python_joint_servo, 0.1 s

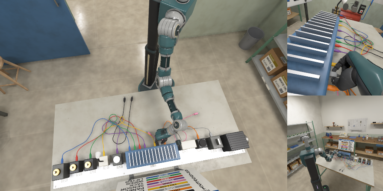R joints 14 24 40 70 -33 -87 114, 332 -675 55, 20 -35 -92, -87 -48 -1, 4, tips 8 35 123, 16 61 126, 7 45 62, -10 43 56, -22 42 51. Torso joints 806. Base. Camera 276 -820 1142, -19 34 -92, 86 51 1
arm.servo_j([0.246, 0.418, 0.704, 1.225, -0.584, -1.516, 1.982])
arm.gripper.move(0.004)
arm.move_thumb(0.008, 0.035, 0.123)
arm.move_index(0.016, 0.061, 0.126)
arm.move_middle(0.007, 0.045, 0.062)
arm.move_ring(-0.010, 0.043, 0.056)
arm.move_little(-0.022, 0.042, 0.051)
torso.move(0.806)
base.move(0.000, 0.000, 0.000)

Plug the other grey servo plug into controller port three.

arm.servo_j([0.244, 0.418, 0.705, 1.227, -0.584, -1.516, 1.980])
arm.gripper.move(0.005)
arm.move_thumb(0.007, 0.034, 0.122)
arm.move_index(0.015, 0.063, 0.125)
arm.move_little(-0.021, 0.042, 0.051)
